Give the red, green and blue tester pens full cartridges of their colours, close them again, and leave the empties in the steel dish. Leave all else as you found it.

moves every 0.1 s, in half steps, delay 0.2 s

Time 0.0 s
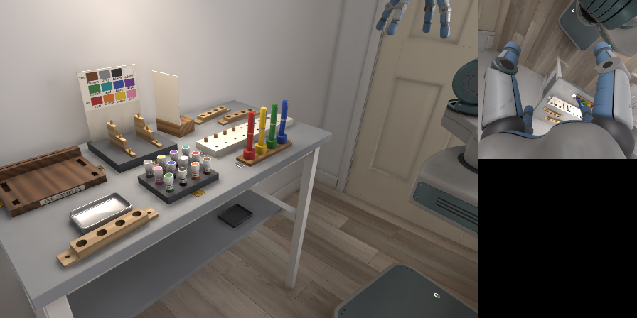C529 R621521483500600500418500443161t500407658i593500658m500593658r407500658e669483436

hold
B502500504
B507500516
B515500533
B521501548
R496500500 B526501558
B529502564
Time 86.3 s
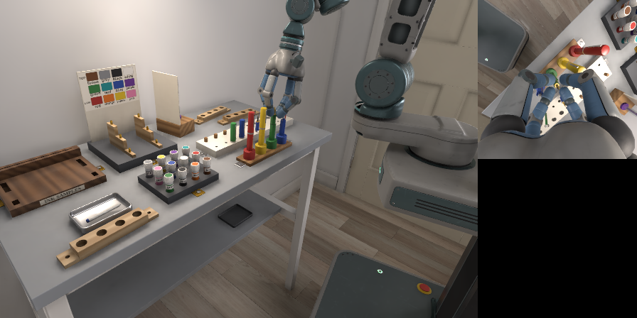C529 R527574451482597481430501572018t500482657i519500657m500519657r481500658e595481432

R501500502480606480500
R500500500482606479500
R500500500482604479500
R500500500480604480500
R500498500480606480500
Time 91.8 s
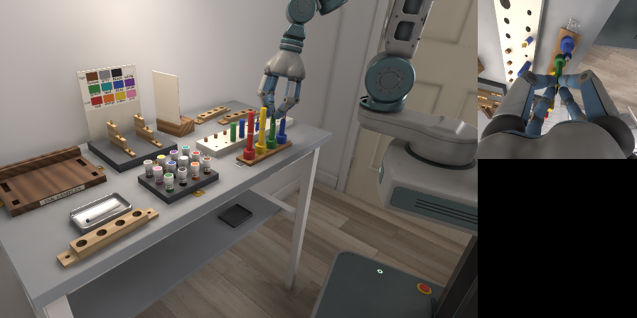C529 R527574451482597481530487405015t500484657i516500656m500518657r483500658e601481447

R499498498479604478500i501500501
R500500500479604478500i501500501
R498500501482606479500t500499500i501500501m500501500
R500500500482606479500
R500500500479606478500
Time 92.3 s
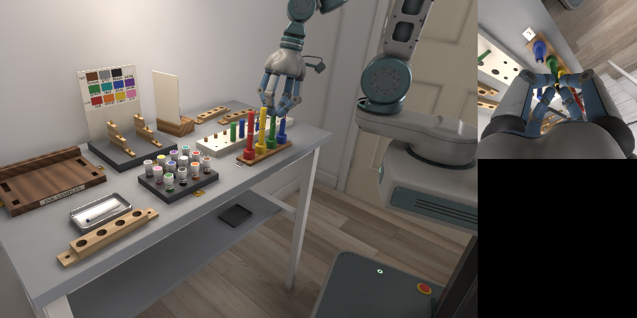C529 R527574451482597481436474427017t500482657i518500657m500518657r481500658e599481442

R500500500479606478500
R500500500480606480500
R502500499480606480500
R500500500480604480500
R498500501480604480500
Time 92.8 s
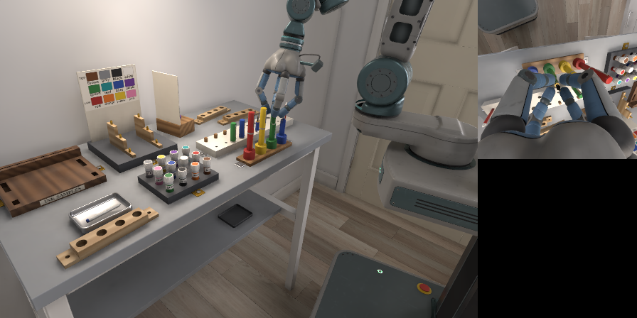C529 R527573451482597481405488530019t500481657i519500657m500519657r481500658e597481435

R500500500479606478500
R500500500479606478500
R500500500482606479500
R500500500482606479500
R500500500480606480500
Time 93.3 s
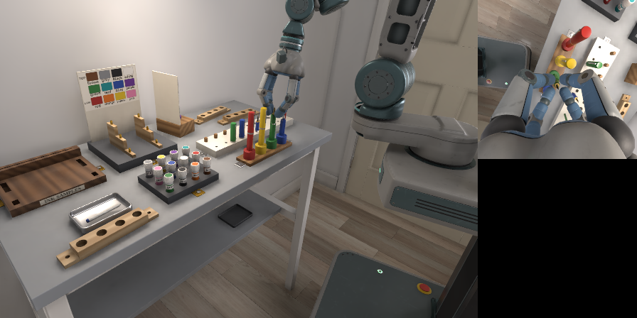C529 R527574451482597481464512593019t500481657i519500657m500519657r481500658e594481431

R501500502480604480500
R500498500480604480500
R500498500479606478500
R500502500479606478500
R500510500482606479500
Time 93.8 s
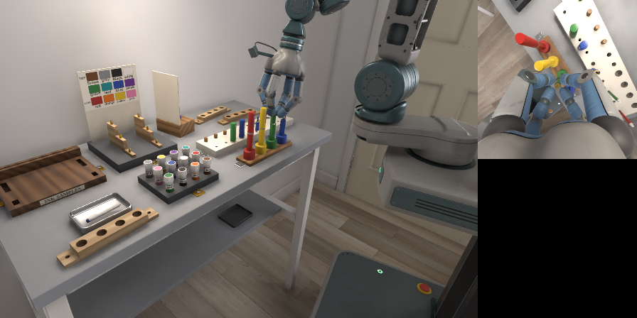C529 R527573451482596481560526575019t500481657i519500657m500519657r481500658e591481426

R500514500483598481500
R500510500490560487500
R500504500496522495500
hold
hold
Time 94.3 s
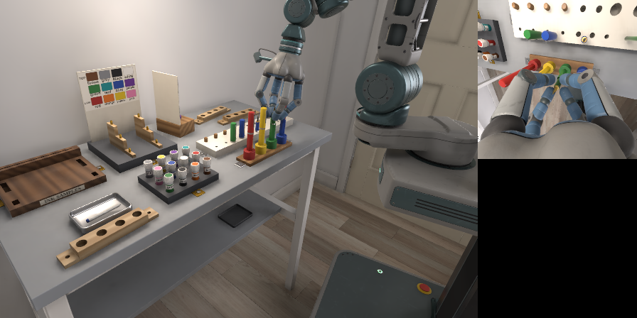C529 R527576451483597481598519508019t500481657i519500657m500519657r481500658e587481424

R501500502501496502500t500504500i495500500m500496500r506500500
R500500500503494501500
R500500500502494499500t500504501i495500500m500496501r506500500
R500500500501490502500t500504500i495500500m500496500r506500499
R501500502505470506500t500505500i499500500m500495500r501500499
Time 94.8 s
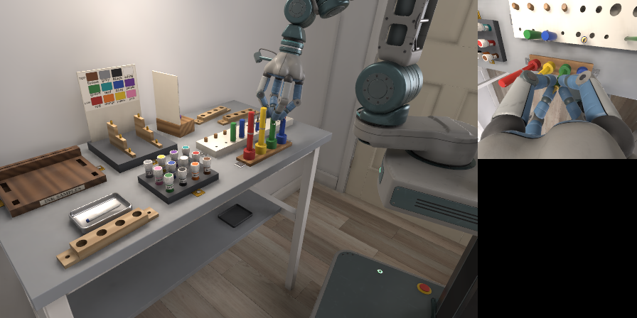C529 R527576451482597481598520510013t500485657i515500658m500516657r485500658e588481423

R500500500509446511500t500503498i496500498m500497498r505500497
R500500500515422515500t500507496i489500494m500490495r512500494
R500500500517406519500t500511493i482500490m500484490r518500490
R500500500520398520500t500512493i481500489m500482489r520500489
R500500500520396520500r519500490
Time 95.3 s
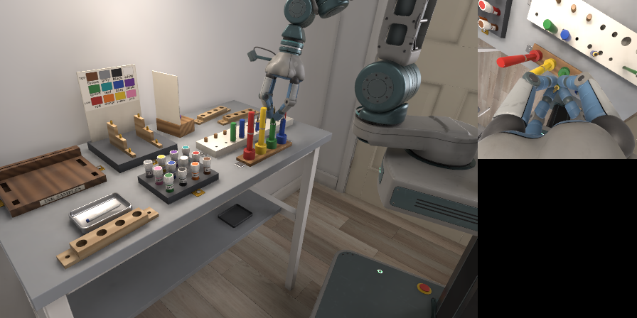C529 R527576451482597481580525555008t500487657i513500658m500514657r487500657e589481425

R500498500518396521500m500483491
R500498500518394521500t500511494r518500490
R500498500518394521500
R498498501518396521500
R498500501519396522500
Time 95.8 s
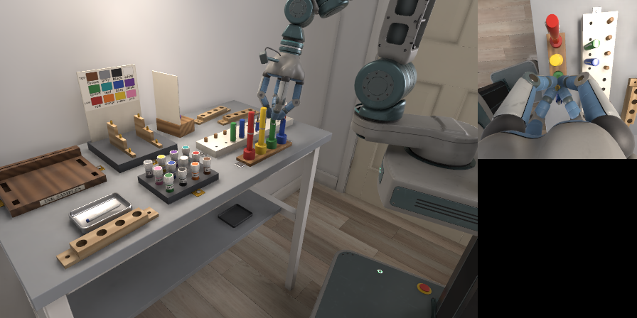C529 R527576451483597481482516597007t500488657i513500658m500513657r488500657e592481430

R500500500519396522500
R500498500520396520500
R500498500520396520500t500510495i480500488m500482490
R500500500518396521500
R499500498518394521500
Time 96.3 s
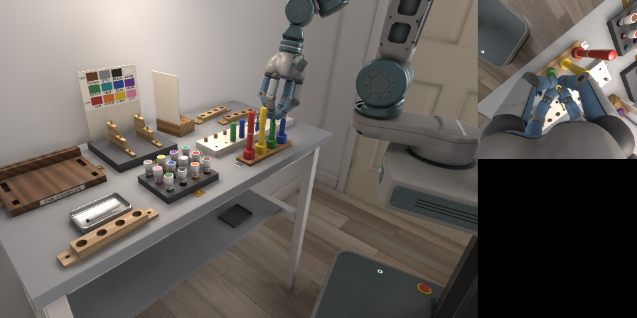C529 R527576451483597482408491539006t500488656i513500658m500514657r488500657e596481435

R499500498518394521500
R499500498518396521500
R500500500518396521500
R500500500519396522500t500509495m501481488e508500514
R500500500519396522500
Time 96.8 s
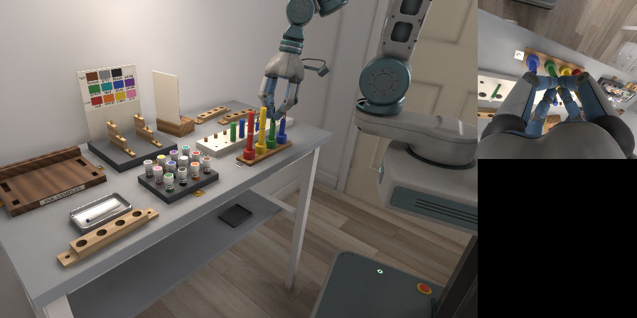C529 R527576451483597482421475443007t500489656i513500658m500514658r488500657e598481441

R499498498518396521500
R500498500520396520500
R500500500520394520500
R500500500518394521500
R500500500515402519500
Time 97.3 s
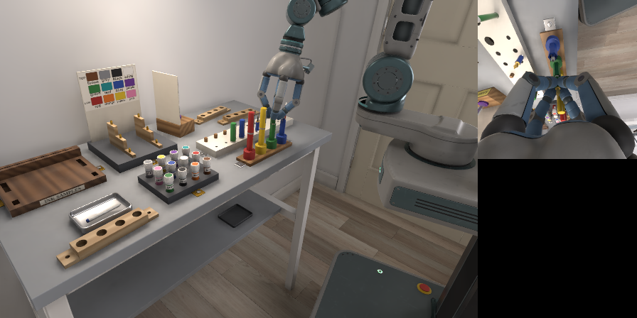C529 R527575451483597482499481402006t500488656i512500657m500514657r487500658e600481444

R500500500510440513500t500509496i482501489r520501488
hold
R499500498501498502500t500507497i485501491m500484491r517501490
Rt500506497i487501493m500487493r515501492
Rt500504498i490501495m500490495r511501494
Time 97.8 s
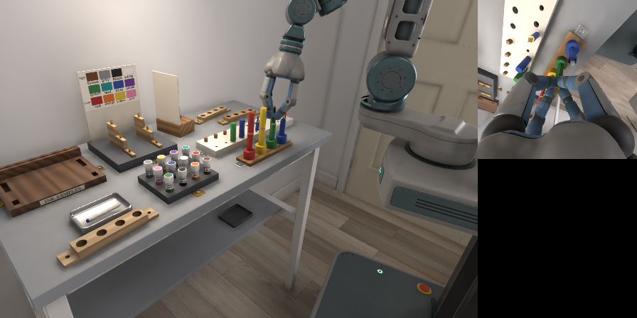C529 R527575451483597481554494416006t500488657i512500657m500513657r487500658e600480448

R500500500498502501500t500502499i496500498m500497498r504500498
R500498500497508499500t500499500i501500500m500501500r499500500
R500494500496526495500t500497500i503500500m500503500r497500500
R500490500491548491500t500496500i504500500m500504500r496500500
R500490500485574487500
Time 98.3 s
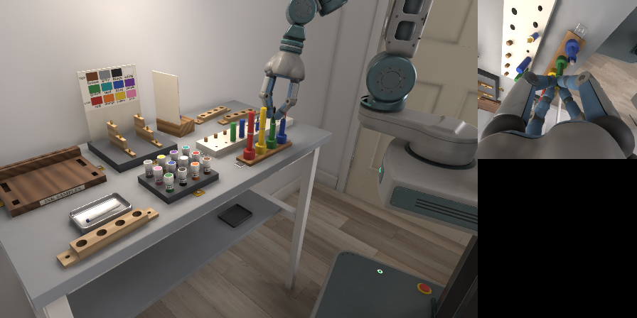C529 R527575451482597481546492412011t500486657i515500657m500516658r485500659e601481448

R500492500481594482500t500498500m500502500r496500500
R500496500479604478500t500498500i502500500r498500499
R500498500481606478500
R500500500482606479500r500500499
R500500500480606480500
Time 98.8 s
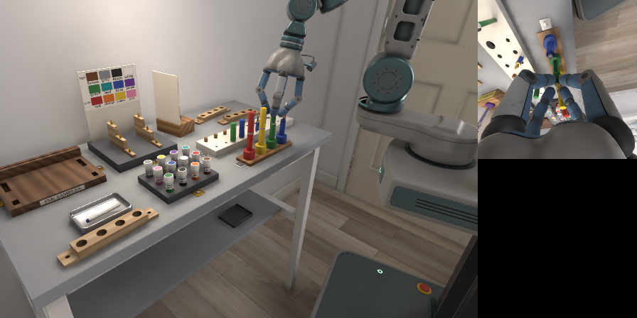C529 R527573451482597481471476407018t500482657i518500657m500518657r481500658e601481444

R500500500480606480500e489502474
R500500500479604478500
R499500498479604478500
R501500502480606480500
R500500500480606480500
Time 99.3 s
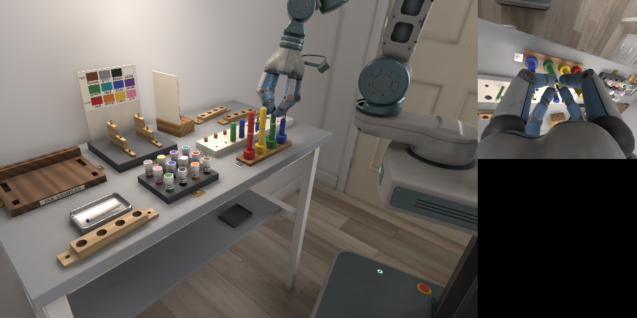C529 R527573451482597481405479479018t500481657i519500657m500518657r481500657e598481438

R500500500479606478500
R500500500481606478500
R500500500482604479500
R500500500480604480500
R501500502480606480500
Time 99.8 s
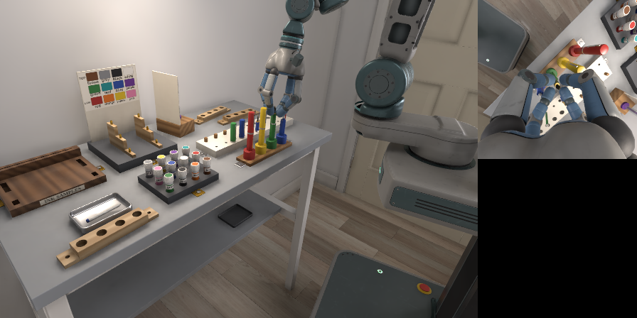C529 R527573451483597481431502572018t500481657i519500657m500518657r481500657e595481433

R500500500480606480500
R499500498480606480500
R500500500482606479500
R501500502481606478500
R500500500480604480500
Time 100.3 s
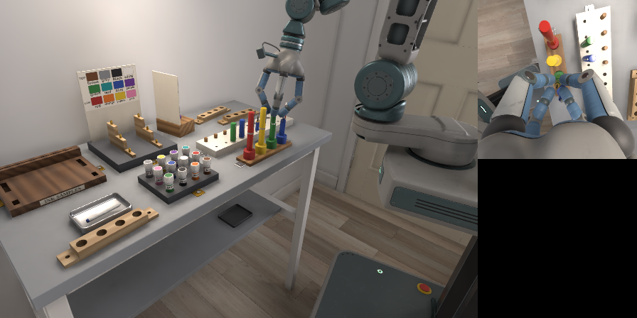C529 R527573451482597481534524591018t500481657i519500657m500518657r481500657e592481427

R500502500480604480500
R500508500480606480500
R500514500482600479500
R500510500490562487500
hold
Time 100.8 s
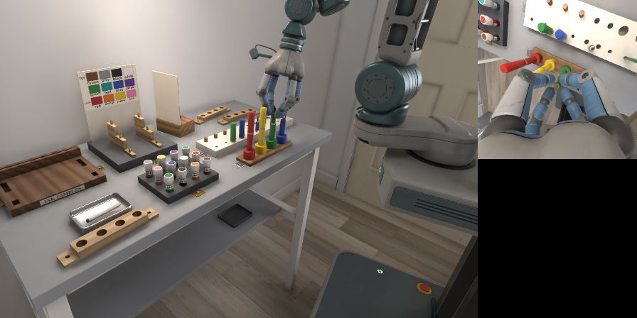C529 R527575451482597481596521517018t500481657i519500657m500518657r481500657e588481424

R500500500500502500500
hold
Rt500504500i496500500m500495500r505500500
R500500500500498500500
R500500500501496502500t500504500i496500500m500495500r505500500
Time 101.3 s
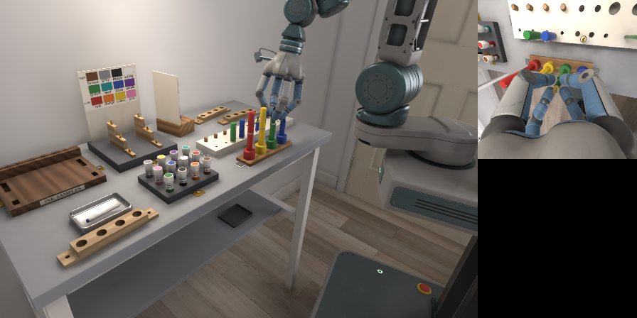C529 R527575451482597481598519507018t500482657i518500657m500518657r481500657e588481423

R500500500501494502500t500504500i496500500m500495500r505500500
R500500500501490502500t500502501i496500501m500500499r501500500
R500500500504470505500t500501500i499500500m500497499r502500499
R500500500511446510500t500505497i493500496m500490495r509500495
R500500500515424515500t500509494i486500491m500483491r516500491
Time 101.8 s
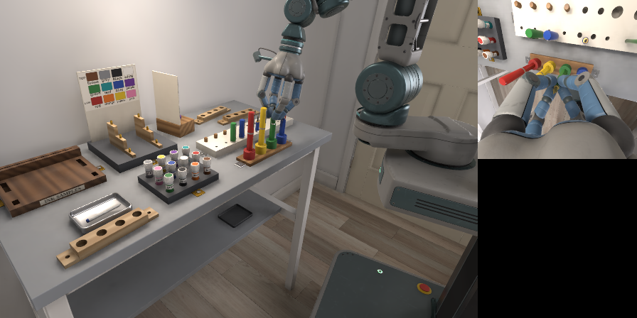C529 R527575451482597481596521520010t500486658i514500658m500515658r485500658e588481424

R500500500517408519500t500512493i483500489m500481489r519500489
R500500500517400519500r517500490
R500498500518398521500t500511494i484500491
R500498500518398521500r516500491
R500498500518398521500
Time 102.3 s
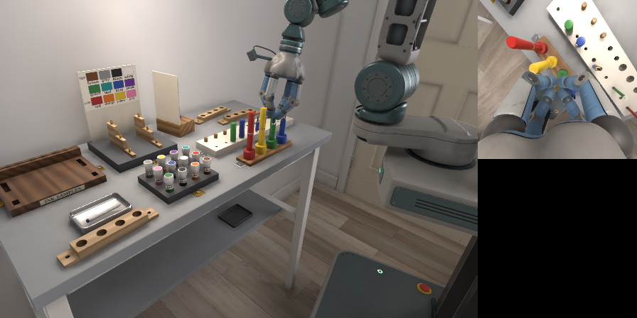C529 R527575451483597481552525581007t500487657i513500657m500513657r488500657e590481426

R500500500518398521500
R500500500518398521500
R500498500518400521500
R500498500518400521500i482500489r515500492
R500498500518398521500
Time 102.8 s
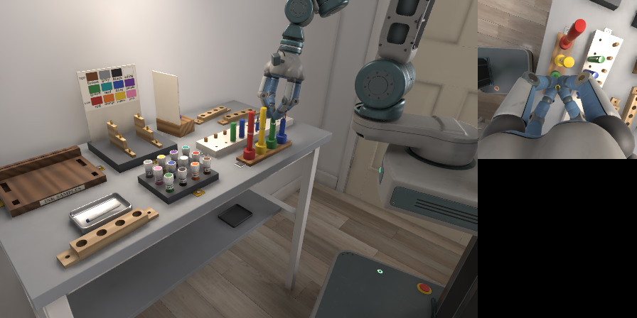C529 R527575451483597481458510590007t500487656i513500657m500513657r488500656e593481430

R500500500518398521500
R500500500518398521500
R500498500520398520500
R498498501520398520500
R498500501518400521500
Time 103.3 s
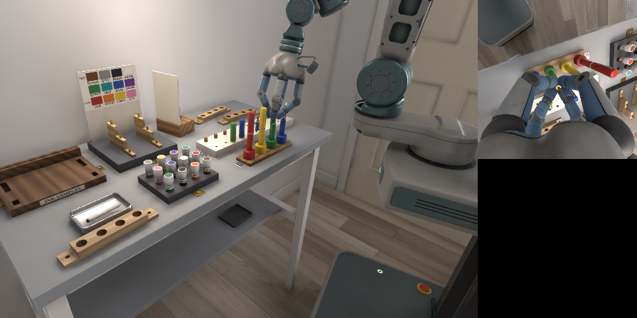C529 R527575451483597482402484507006t500488656i513500657m500513657r488500656e597481437

R500500500518400521500
R500498500519400518500
R499500498523402507500
R497500497528408499500
R496500495528416494500
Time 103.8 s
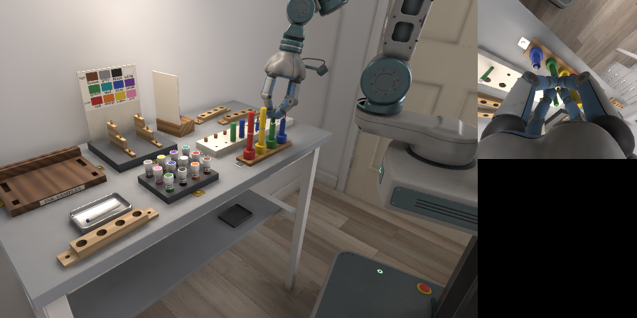C529 R527575451485598484440478423006t500488656i512500657m500513658r487500657e598481442

R498500495525424491500
R498500496519438489500
R499498498515452489500
R499496498508474494500
R500494500504492498500
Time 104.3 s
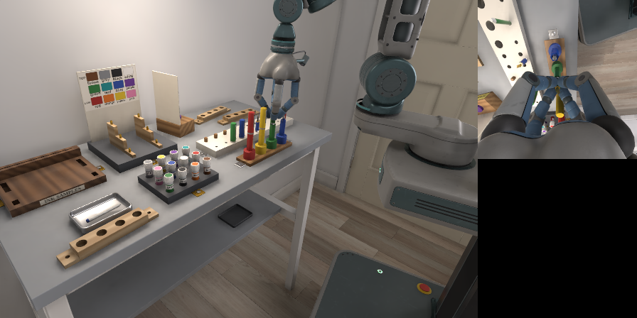C529 R527575451499600499500499400006t500488656i512500656m500513657r487500657e593481442

R500492500t500509495m501481489r516501491
R500492500
hold
hold
hold
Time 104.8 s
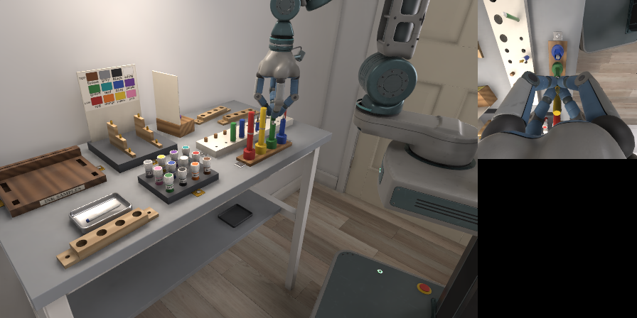C529 R527573451500600500504501400006t500488656i512500656m500513657r487500657e593481442

hold
R499476503
R496456506
R479468522
R457492541
R439518555
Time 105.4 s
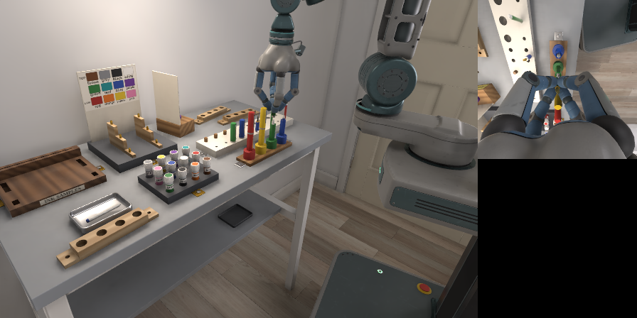C529 R526568452499600501504501400006t500488656i512500656m500513657r487500657e593481442

R437538561
R454562544
R476580524
R492574508
R499560503
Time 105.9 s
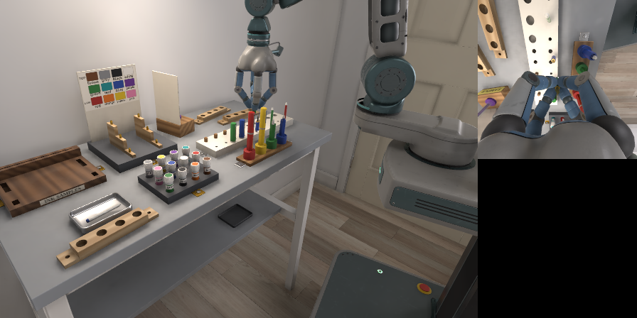C529 R513575464500600500504500400006t500488656i512500656m500513657r487500657e578483448

R502542499
R500526500
R500512500
hold
hold
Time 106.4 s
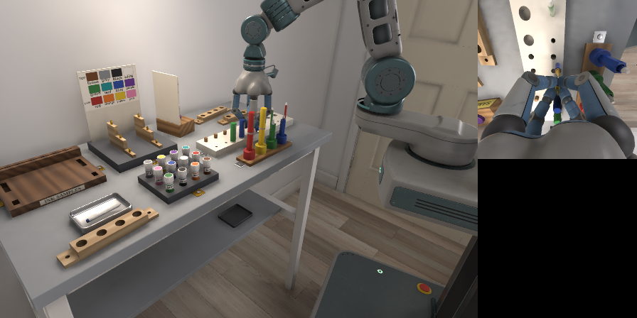C529 R512590465500600500504500400006t500488656i512500656m500513657r487500657e571485450

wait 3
Rt500508496i482501489r516501491
hold
Ri483501489r516501491
Ri483501489r516501491
Rt500507497i487501492m500486492r512501494
Rt500502499i495500498m500495498r504500498
Rt500499500i501500500m500501500r499500500
Rt500497500i503500500m500503500r497500500
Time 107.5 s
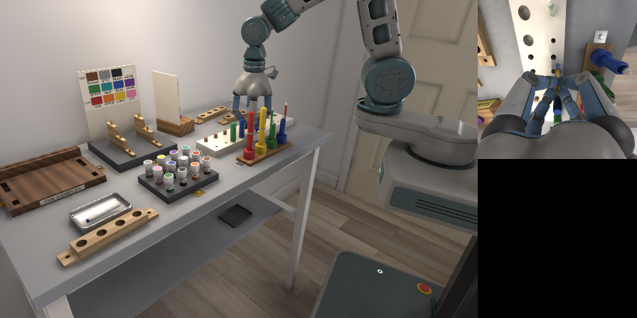C529 R512590465500600500504500400006t500487656i513500656m500513657r487500657e571485450

R500502500t500497500i503500500m500503500r497500500
hold
Ri502500500m500503500r498500500
Rt500498500i502500500r498500500
R500496500t500498501i502500501m500502500
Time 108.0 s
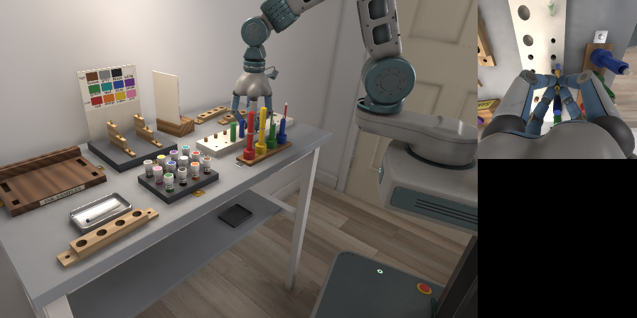C529 R512590465500600500504500400015t500483657i517500657m500517658r483500657e570485450

R500478500
R502456499
R505436496r499500500
R511426491
R527434473
R546450456
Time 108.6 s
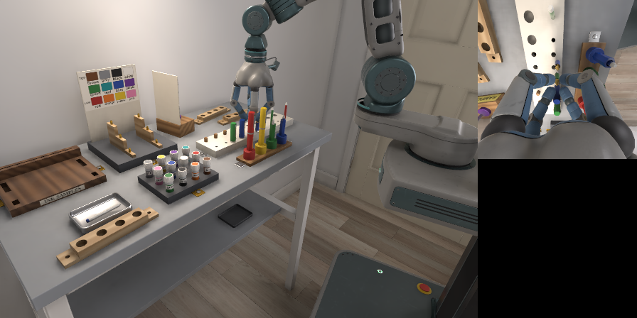C529 R512582465499600501504501400018t500481658i519500658m500519658r482500657e575484449

R553462448
R552474450e560496473
R540506462e537498479
R524536476
R511548491
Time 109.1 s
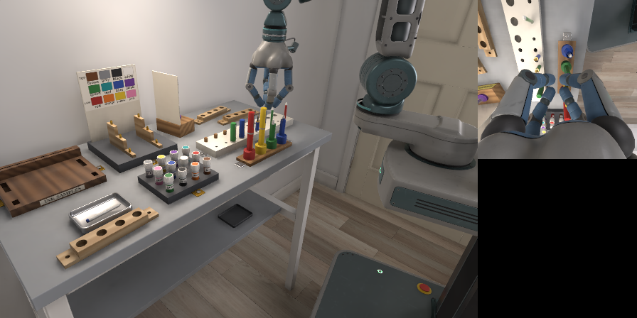C529 R524568454499600501504501400018t500481658i519500658m500519658r481500657e592481443

R503544497
R500532500
R500522500
R503512501
R500504500
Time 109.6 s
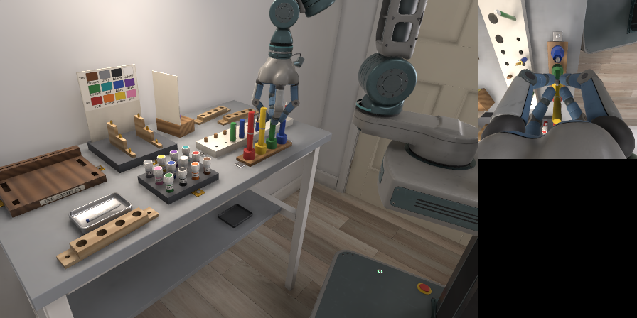C529 R527579451500600500504500400018t500481658i519500658m500519658r481500657e590481442

hold
hold
Rt500505500i495500500m500494500r504500501
hold
Rt500505500i494500500m500494500r505500500
Rt500505500i494500500m500494500r506500500
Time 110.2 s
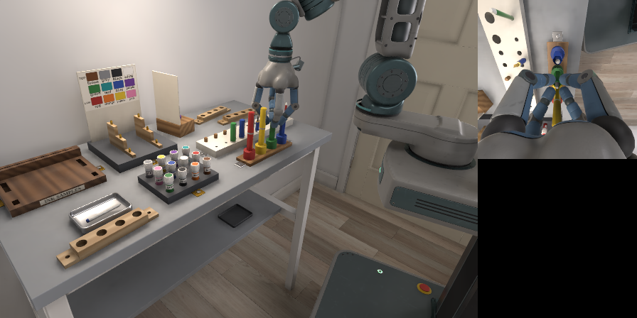C529 R527580451500600500504500400013t500484658i516500658m500516658r483500658e590481442

Rt500505500i494500500m500494500r506500500
Ri496500499m500499499r501500499
Rt500506496i491500494m500490494r509500494
Rt500506495i490500493m500488492r511500493
Rt500509496i488500494m500485493r514500494
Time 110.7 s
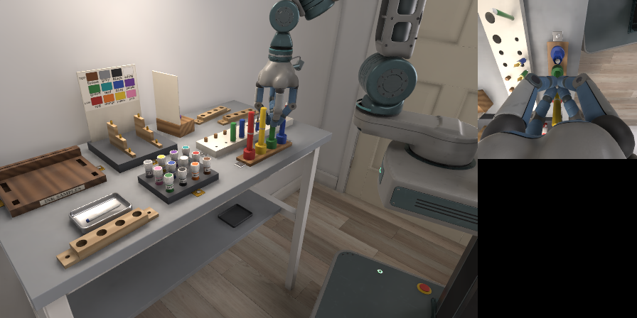C529 R527580451500600500504500400005t500488659i512500659m500512659r487500659e590481442

Rt500509496m500485493r514500494
Rt500510496i487500494m500484492r515500493
Rt500510494i486500492m500482490r516500491
Rt500511494i484500491m500481489r517500490
Rt500512493m500480488r519500489
R500498500i482500490m500479487r520500488
R500494500t500513493i481500489m500478487r521500488
R500490500m500477486r522500487
R500484500t500514492i480500488m500476485r523500486
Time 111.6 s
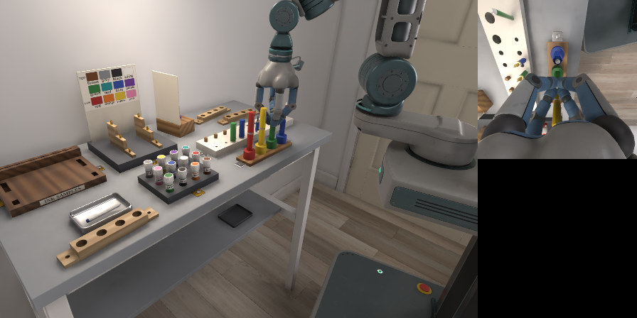C529 R527580451500600500504500400002t500490657i509500657m500511658r489500658e590481442

R500480500t500515491i479500487m500475484r524500485
R500478500t500516491i477500486m500474483r525500484
R500478500t500517490i477500485m500472482r526500483
R500476500i476500484m499471481r527500482
R500482500t500518489i475500483m499470480r528500481
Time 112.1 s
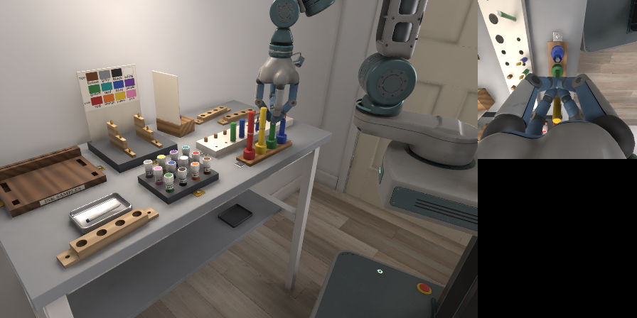C529 R527577451500600500504500400001t500490657i509500658m500510658r489500658e592481442

R500490500
hold
hold
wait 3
R500472500
R500448500
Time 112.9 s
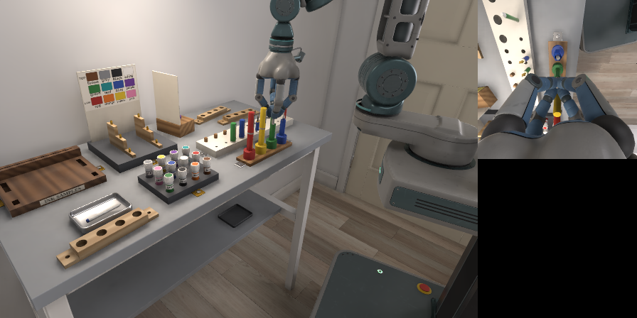C529 R527574451500600500504500400001t500490657i509500657m500510658r489500658e593481442

R502440499
R502444499t500517490m499470479r529501480
R500446500
R500448500
R496444495497502499500
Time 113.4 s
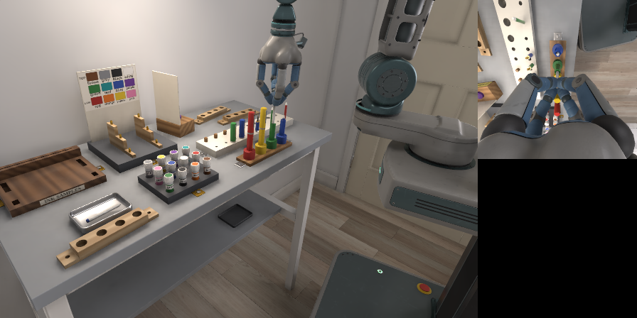C529 R527564451499600501504501400001t500490657i509500657m500510658r489500658e597481441

R485430487495508502500
R461440467490524507500i476501484m499470479r529501480
R436466445483540512500i476501484m499470479r529501480
R418494429477548512500i476501484m499470479r529501480
R410510422473554512500i476501484m499470479r529501480
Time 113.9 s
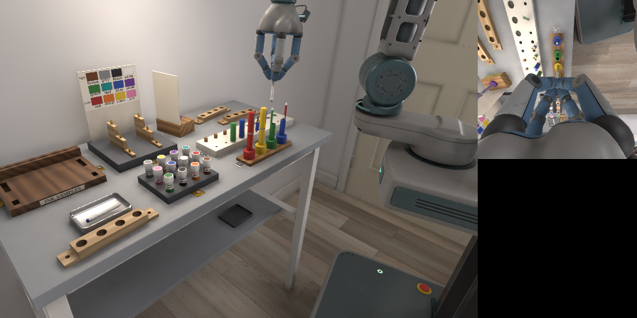C529 R523547447496600497495497400001t500490657i509500657m500510658r489500658e596481440

R406518417468556512500i476501484m499470479r529501480
R405520415465556511500i476501484m499470479r529501480
R406520417465556509500i476501484m498470479r529501480
R405518415461554506500i476501485m498470479r529501480
R405518413459552505500i476501485m498470479r529501480
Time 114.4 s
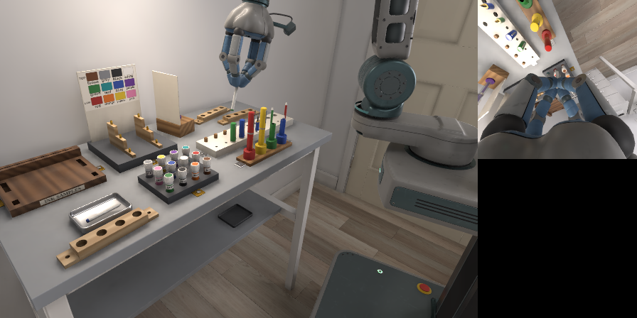C529 R499548426480596479451472418001t500490657i509500657m500510658r489500658e581481438

R405520415458552503500i476501485m498470479r529501480
R406520417457550502500i476501484m498470478r529501480
R406520417455548498500t499517490i476501484m498470478r529501480
R406526417455544496500t499517490i476501484m498470478
R407536419457540497500t499517490i476501484m498470478
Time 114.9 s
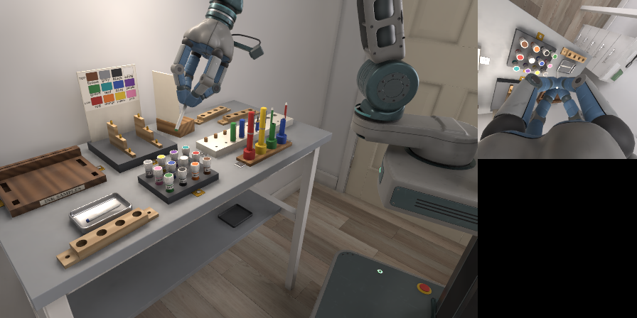C529 R473552402463584460422449464001t500490657i509500658m500510658r489500658e565485433

R414552424466532498500t499517490i476501484m498470478r529501479
R423568431472524497500t499517490i476501484m498470478r529501479
R438578444482514499500i476501485m498470479r529501480
R454582459t499517490i476501484m498470478r529501480
R469568470t499517490i476501484m498470478r529501480
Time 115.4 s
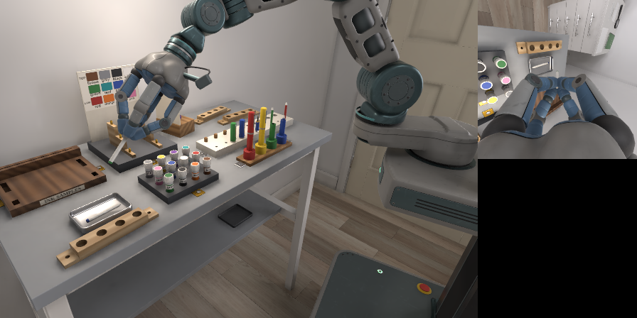C529 R450563381452570447415448509001t500490657i509500658m500510658r489500658e546495426

R477552477t499517490i476501484m498470478r529501480
R488532488i476501485m498470479r529501480
Ri476501485m498470479r529501480
Rt499517490i476501484m498470478r529501479
R500500500t499516490i476501484m498470478r529501479
